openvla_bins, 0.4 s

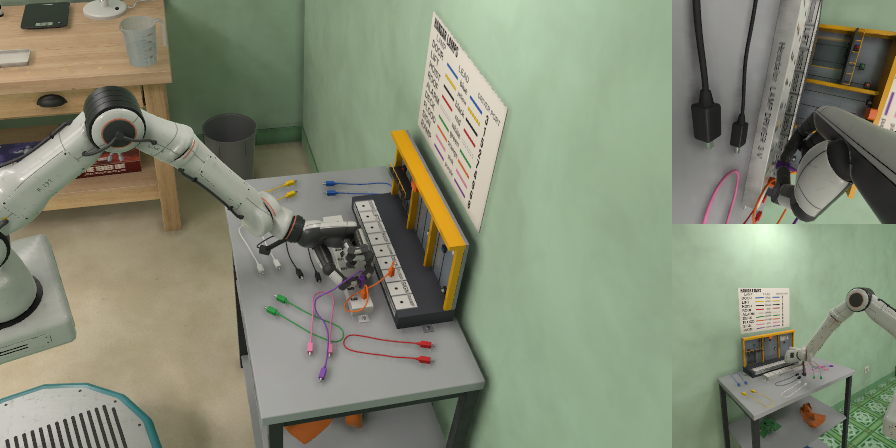R 65 138 1664, 57 81 -16, 73 -42 54, 0, tips 24 51 154, 27 79 157, 9 64 89, -14 61 79, -31 60 72. Base. Camera 2033, 4 -76 -65

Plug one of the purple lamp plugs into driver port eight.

128 130 129 131 130 125 0 129 135 124 129 122 124 128 128 128 128 128 128 128 128 128 128 128 128
